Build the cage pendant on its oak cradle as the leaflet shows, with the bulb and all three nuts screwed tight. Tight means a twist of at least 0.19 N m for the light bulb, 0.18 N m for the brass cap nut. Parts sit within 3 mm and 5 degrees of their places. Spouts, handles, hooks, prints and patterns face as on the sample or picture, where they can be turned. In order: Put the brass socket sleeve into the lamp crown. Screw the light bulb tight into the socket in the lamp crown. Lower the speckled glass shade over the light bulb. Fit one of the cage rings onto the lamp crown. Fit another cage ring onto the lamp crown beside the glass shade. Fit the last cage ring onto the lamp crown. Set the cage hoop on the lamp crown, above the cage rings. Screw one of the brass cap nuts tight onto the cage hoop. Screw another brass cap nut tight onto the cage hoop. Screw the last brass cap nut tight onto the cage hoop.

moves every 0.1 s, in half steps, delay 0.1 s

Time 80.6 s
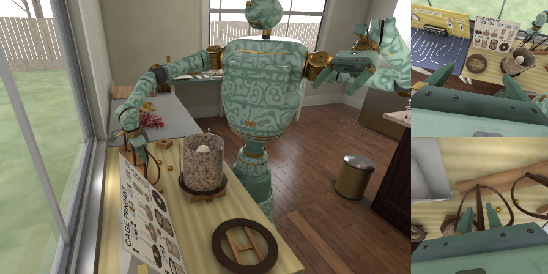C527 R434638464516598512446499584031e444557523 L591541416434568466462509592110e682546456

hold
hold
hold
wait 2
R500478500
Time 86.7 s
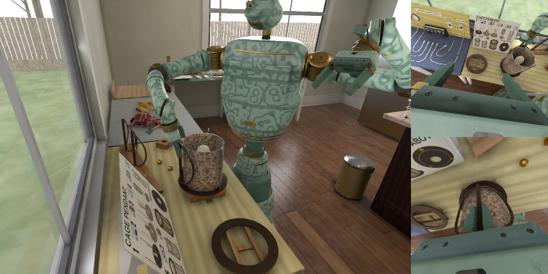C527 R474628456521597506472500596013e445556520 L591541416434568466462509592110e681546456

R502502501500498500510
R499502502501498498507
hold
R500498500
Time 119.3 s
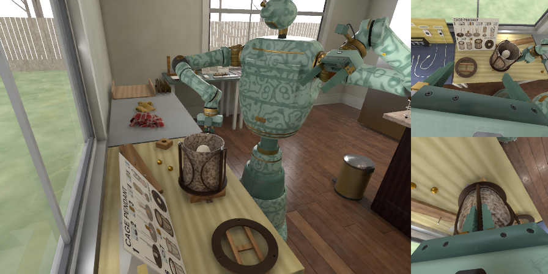C527 R505628488495597478598500480013e467551556 L580541422428568484487509599110e679546439

R499500502500500500507
hold
R500500500
R502496501
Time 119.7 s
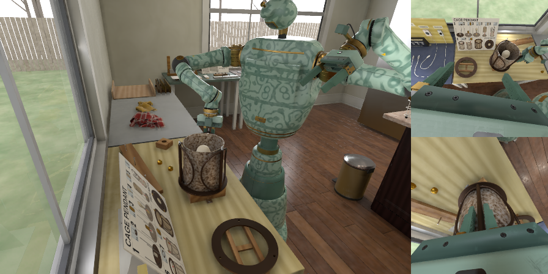C527 R505629488495597478598500480020e467552556 L580541422428568484487509599110e679546439

R503482505
R502464509
R502448513
R504442514
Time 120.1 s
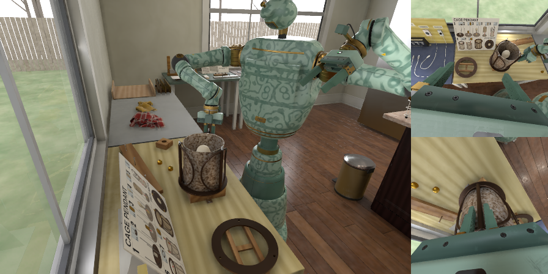C527 R505624489495597477598500480020e467550557 L580541422428568484487509599110e679546439

R504448514
R503460509
R501478504
R499492502
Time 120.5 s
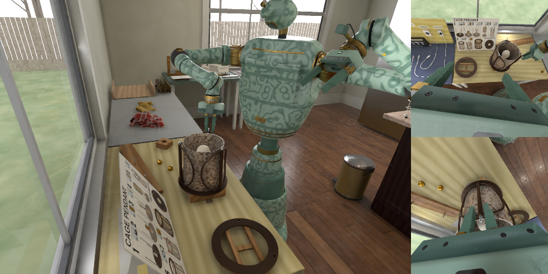C527 R506614491495597477598500480020e466543560 L580541422428568484487509599110e679546439

hold
hold
R499480502502502501500 L494520498501498498460
R499460502502508499500 L485546495502498499460
R495454503505518497500 L471574491503496497464
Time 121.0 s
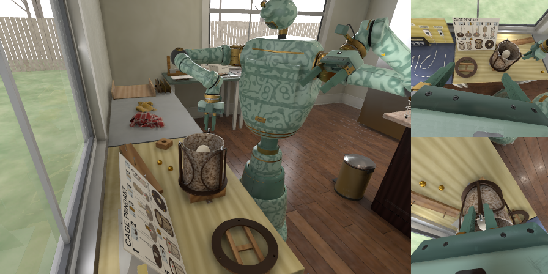C527 R505612492495597478598500479020e466542560 L580543422428568484487509599092e679546439

R492462506509530497500e501486496 L458588486503496497500
R487470509511536497500 L448596485503496497500
R483476509512536495500 L446600484503496497500
R482482511510536495500 L448598485503496497500
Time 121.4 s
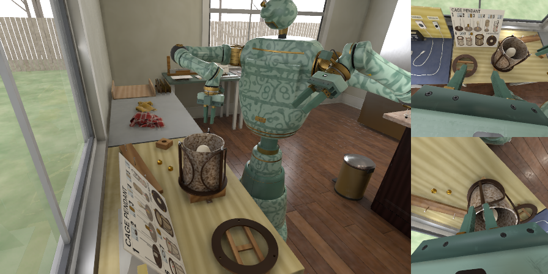C527 R504604492494599484592500461020e466538559 L571560419430570484485507599056e674553437

R480484513510538495500 L446598484503496497500
R480488513508536494500 L446598484503494497500
R478490512508536494500 L445598482501494496500
R479492515509536492500 L446598484501496496500
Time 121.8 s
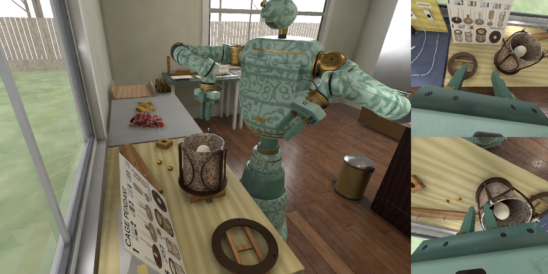C527 R499601495495600493578500438020e466536560 L560581415433572484482505598056e665565435

R477494514509536492500 L446598484503496497500
R477496514507536492500 L449600483503496497500
R478496512507536492500 L449600483503496497500
R478496512507536490500 L449602483502496499500
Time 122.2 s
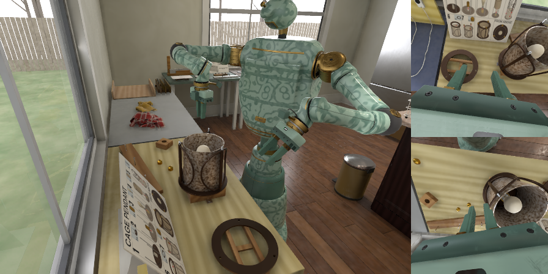C527 R495600498499600500559500419020e465537563 L549602411435575484479503598056e654576435

R478498512505536489500 L453602484501494498500
R477500514505536491500 L454604486501494496500
R477500514503536490500 L456602487503496497500
R476500512503536488500 L460604486503496497500
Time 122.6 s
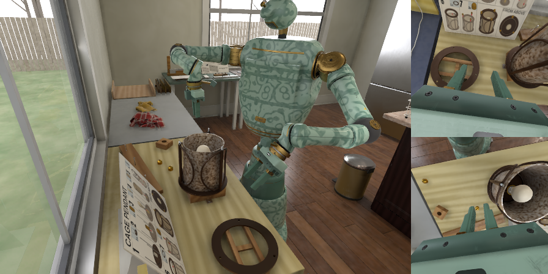C527 R490599500507600503536500407020e464538567 L538624408437576484476502597056e642586439

R476500512503536488500 L464606487
R476500510501536490500 L470606489501496498500
R476502510501536490500 L478602491501496498500
R476502510499536489500 L487578496501496498500
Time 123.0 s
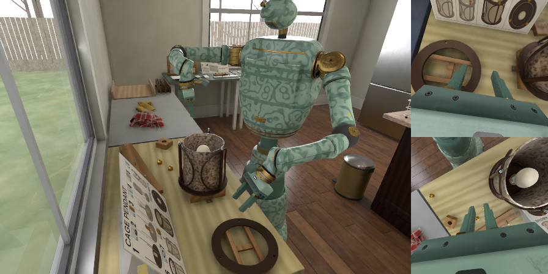C527 R484600502516599502510500400020e463541573 L530646405439578484475500597056e629594444

R476502512499536489500 L494548498
R478502512499536489500 L499524498500498500500
R476502510497536489500 L501510498
R477504508497536489500 L501504498
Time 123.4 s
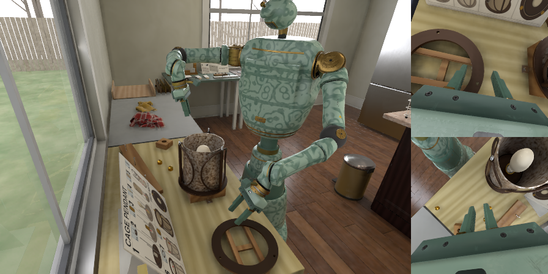C527 R479600505523597496483500401020e463543579 L528659405440578484473500596056e622597448

R475504507497538489500
R474504509495538490500
R474504509495536490500
R477504508495536490500
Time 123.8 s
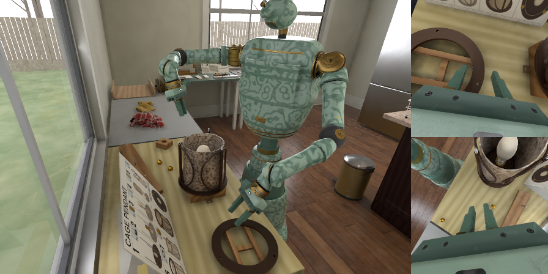C527 R473601507529594485454500411020e463547588 L528659404440578483473499596056e622597448

R475504507495536490500
R473504507492536491500
R473504507492536493500
R475504507492536493500
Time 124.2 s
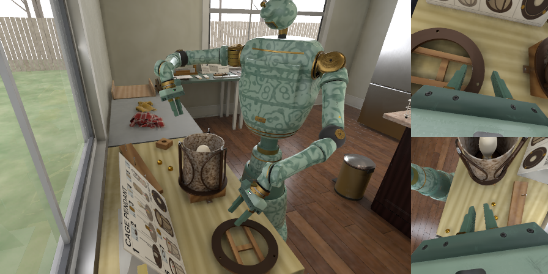C527 R468602508530592474435500424020e464548593 L528659404440578483473500596056e622597448

R475506507492536493500
R475504507490536493500
R475504507490536493500
R475504505489536495500
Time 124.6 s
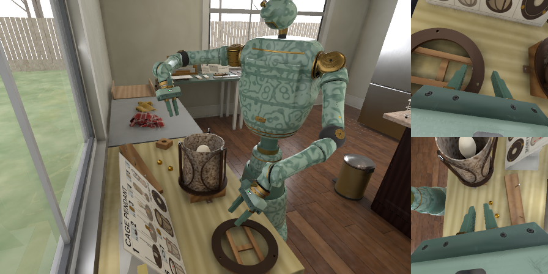C527 R463604509526588461417500444020e466550601 L528659404440578483473499596056e622597448

R474506505491536495500
R475504505488536497500
R477504506488538497500
R480502504488538497500
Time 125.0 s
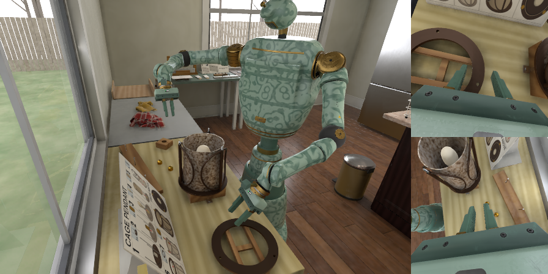C527 R457605510517584449405500468020e468550607 L528659404440578483473500596056e622597448

R480502503488536499500
R485500502490532499500
R489500501492528500500
hold
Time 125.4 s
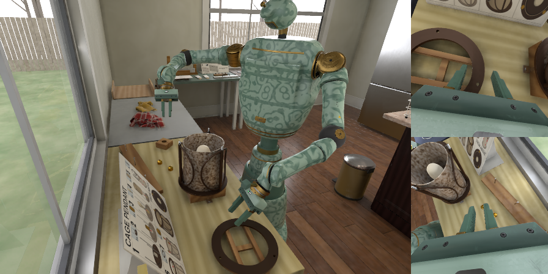C527 R453605511504579439400500493020e470550613 L528659404440578483473500596056e622597448

R499500502498506499500
hold
hold
L500518500
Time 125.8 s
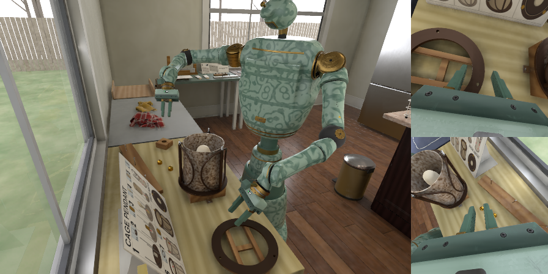C527 R453605511499578437400500501020e471549614 L528659404440578483473500596056e622597448

L500536500
L502542501
L502538501
L500522500
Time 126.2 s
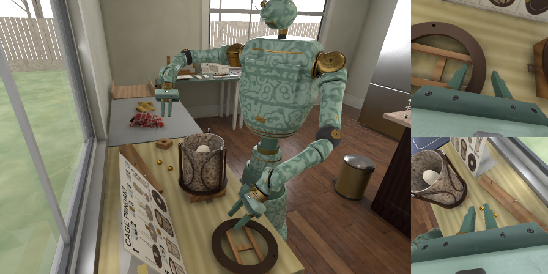C527 R453605511499578437400500501020e471549614 L528665404440578483473499596056e619598450

L500508500
hold
L501500502501500498460
L502498501501500498460
